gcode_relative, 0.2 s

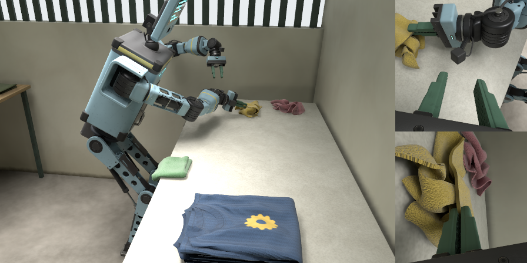R 596 250 861, 87 35 -34, 31 13 94, 3. L 429 352 1003, 17 -62 -76, -95 -31 3, 36. Base. Camera 554 -1647 1540, -11 90 -41, 99 12 0

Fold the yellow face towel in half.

T1 G91 G1 X-1.0 Y0.0 Z9.8 A-0.5 B0.9 C-0.1 S0.3
